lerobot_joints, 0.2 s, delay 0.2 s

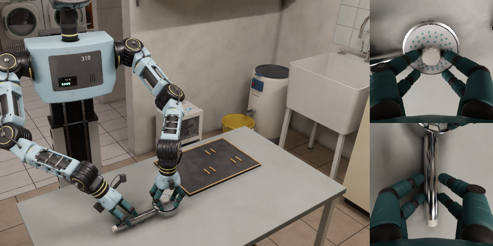R joints 46 12 -57 62 62 -54 18, 580 28 32, 24 55 -80, 92 14 37, 21, tips 19 -18 131, 19 18 131, -19 19 131, -19 -18 131. L joints 60 20 -64 56 59 -85 -65, 582 170 46, 0 -1 -100, 10 100 0, 37, tips 19 27 131, 19 -27 131, -19 -27 131, -19 26 131. Torso joints 761. Base. Camera 1518 -270 932, -77 41 -48, 45 89 3
{"right_j1.pos": 46.3, "right_j2.pos": 11.6, "right_j3.pos": -56.7, "right_j4.pos": 62.2, "right_j5.pos": 62.4, "right_j6.pos": -54.1, "right_j7.pos": 17.6, "right_grip.pos": 18, "right_thumb_x.pos": 18.6, "right_thumb_y.pos": -18.2, "right_thumb_z.pos": 131.0, "right_index_x.pos": 18.6, "right_index_y.pos": 18.5, "right_index_z.pos": 131.4, "right_middle_x.pos": -18.6, "right_middle_y.pos": 18.7, "right_middle_z.pos": 131.1, "right_ring_x.pos": -18.6, "right_ring_y.pos": -18.4, "right_ring_z.pos": 131.2, "left_j1.pos": 60.0, "left_j2.pos": 19.6, "left_j3.pos": -64.2, "left_j4.pos": 55.6, "left_j5.pos": 58.9, "left_j6.pos": -85.1, "left_j7.pos": -64.8, "left_grip.pos": 33, "left_thumb_x.pos": 18.5, "left_thumb_y.pos": 26.5, "left_thumb_z.pos": 131.2, "left_index_x.pos": 18.6, "left_index_y.pos": -26.5, "left_index_z.pos": 131.2, "left_middle_x.pos": -18.6, "left_middle_y.pos": -26.6, "left_middle_z.pos": 131.1, "left_ring_x.pos": -18.6, "left_ring_y.pos": 26.4, "left_ring_z.pos": 131.1, "t1.pos": 760.9, "forward.pos": 0.0, "left.pos": 0.0, "turn_left.pos": 0.0}

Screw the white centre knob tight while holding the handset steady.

{"right_j1.pos": 46.3, "right_j2.pos": 11.6, "right_j3.pos": -56.7, "right_j4.pos": 62.0, "right_j5.pos": 62.5, "right_j6.pos": -54.1, "right_j7.pos": 17.4, "right_grip.pos": 19, "right_thumb_x.pos": 18.6, "right_thumb_y.pos": -18.5, "right_thumb_z.pos": 131.0, "right_index_x.pos": 18.6, "right_index_y.pos": 18.9, "right_index_z.pos": 131.5, "right_middle_x.pos": -18.6, "right_middle_y.pos": 10.6, "right_middle_z.pos": 128.2, "right_ring_x.pos": -18.6, "right_ring_y.pos": -10.6, "right_ring_z.pos": 129.1, "left_j1.pos": 60.0, "left_j2.pos": 19.7, "left_j3.pos": -64.2, "left_j4.pos": 55.7, "left_j5.pos": 58.8, "left_j6.pos": -85.0, "left_j7.pos": -64.7, "left_grip.pos": 7, "left_thumb_x.pos": 18.5, "left_thumb_y.pos": 14.9, "left_thumb_z.pos": 129.1, "left_index_x.pos": 18.6, "left_index_y.pos": -12.4, "left_index_z.pos": 128.1, "left_middle_x.pos": -18.6, "left_middle_y.pos": -12.5, "left_middle_z.pos": 128.1, "left_ring_x.pos": -18.6, "left_ring_y.pos": 12.3, "left_ring_z.pos": 128.1, "t1.pos": 760.8, "forward.pos": 0.1, "left.pos": -0.1, "turn_left.pos": 0.0}
